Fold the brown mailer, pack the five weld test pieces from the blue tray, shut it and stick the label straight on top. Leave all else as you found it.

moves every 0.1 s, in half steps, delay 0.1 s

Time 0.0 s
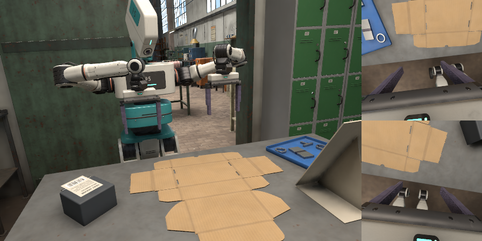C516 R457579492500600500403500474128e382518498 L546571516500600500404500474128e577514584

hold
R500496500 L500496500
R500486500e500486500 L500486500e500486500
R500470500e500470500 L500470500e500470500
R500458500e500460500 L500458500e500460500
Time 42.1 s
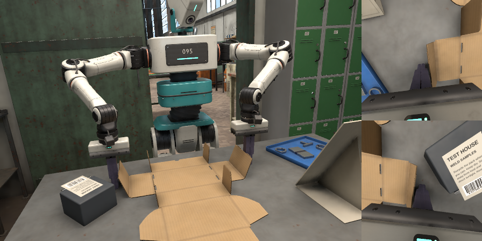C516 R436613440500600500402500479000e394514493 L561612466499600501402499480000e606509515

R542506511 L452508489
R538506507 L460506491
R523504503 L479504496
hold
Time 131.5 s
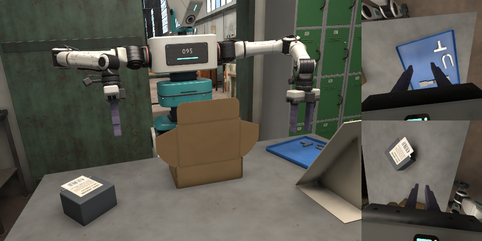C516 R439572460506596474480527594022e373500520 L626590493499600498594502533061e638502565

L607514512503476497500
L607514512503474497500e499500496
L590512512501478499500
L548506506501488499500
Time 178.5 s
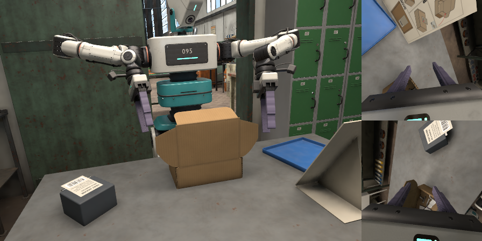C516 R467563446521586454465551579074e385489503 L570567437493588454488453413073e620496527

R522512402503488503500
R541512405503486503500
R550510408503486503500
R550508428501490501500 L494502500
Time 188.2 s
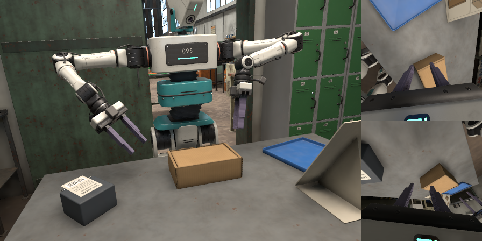C516 R458580448567571476560468573055e373506521 L555579483484592465505466406055e630499541

R452500457516528479500
R452500457514528480500
R452500457514528480500
R453500459514528480500
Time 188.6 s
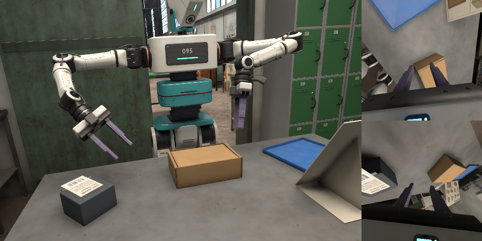C516 R447580438572563469567450555055e372507522 L555579483484592465505466406055e630499541

R453500459516526479500
R452498457516526479500
R452500457514528480500
R452500457514528480500
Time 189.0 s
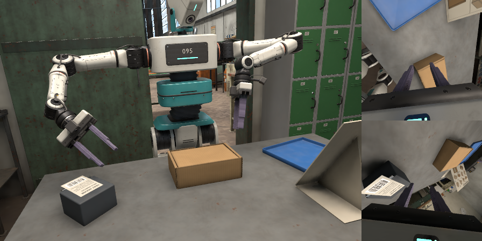C516 R437580429574555462567434534055e373508521 L555579483484592465505466406055e630499541

R453500456514528480500
R453500456514528480500
R452500457516528479500e509504480
R452500457516526479500
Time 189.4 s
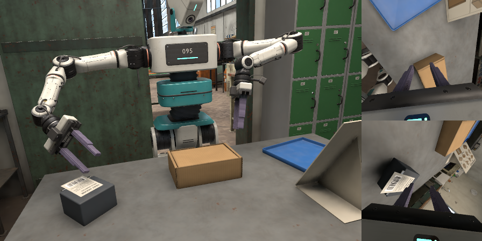C516 R426580420573548452560421513055e375510518 L555579483484592465505466406055e630499541

R451498456514526480500
R451502459516528482500
R452500457514528480500
R452500457514528480500
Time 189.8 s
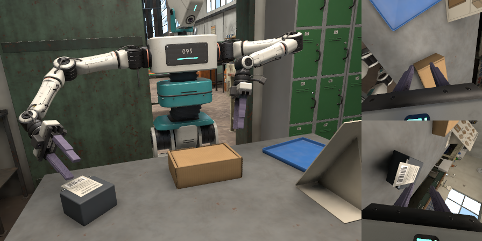C516 R415580411570543443547412491055e377512513 L555579483484592465505466406055e630499541

R456500459514526480500
R472500474509516489500
R490500493503506497500
hold
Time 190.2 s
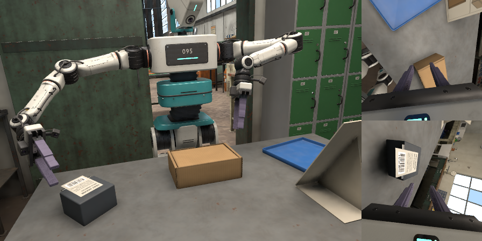C516 R406580403565540435532408476055e380515509 L555579483484592465505466406055e630499541

hold
hold
hold
B496500500
B484500500
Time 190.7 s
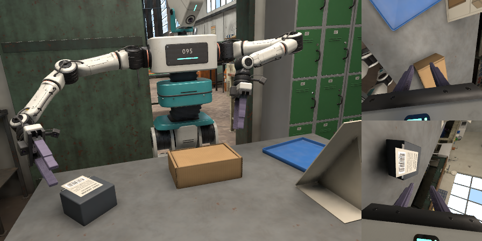C516 R406580403564540435532409476055e380514509 L555579483484592465505466406055e630499541

B468500500
R499496504 B455500501
B451500501
B454500500
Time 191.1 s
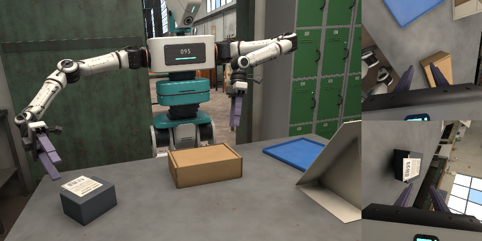C516 R404580414564540435533409476055e377514521 L552579495484593466505466406055e627499553

B465500500
B480500500
hold
hold
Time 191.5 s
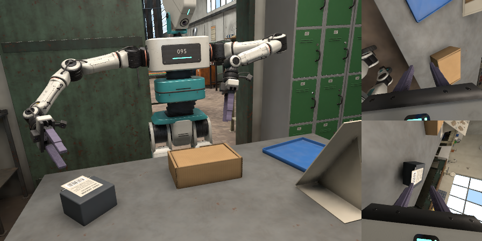C516 R400579431564540435532408476055e374514536 L548579511484592465505465406055e624499569

hold
hold
hold
hold
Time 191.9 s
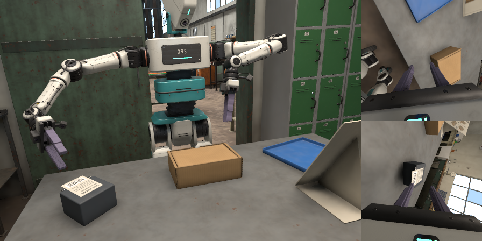C516 R400580430564540435533409476055e374514536 L549579510484592465505466406055e624499568

L500500500
hold
hold
hold
R504526496500500500489
